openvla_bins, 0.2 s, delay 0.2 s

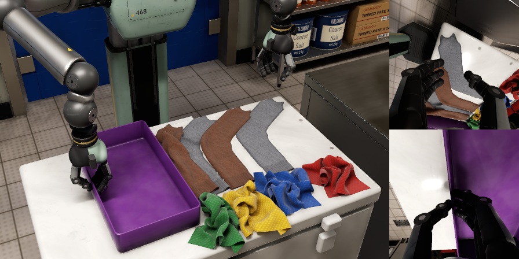R -263 142 1260, 0 79 61, 90 -26 34, 0, tips 0 -11 145, 23 6 146, 0 6 146, -23 6 146. L 255 -178 1528, 1 79 61, 71 43 -57, 40, tips 0 29 145, 23 -28 147, 0 -28 147, -23 -28 147. Base. Camera 1780, 0 -80 -60

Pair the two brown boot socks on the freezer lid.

112 132 123 128 128 128 0 128 128 128 128 128 128 128 128 128 128 128 128 128 128 128 128 128 128 80 128 128 128 128 128 128 128 128 128 128 128 128 128 128 128
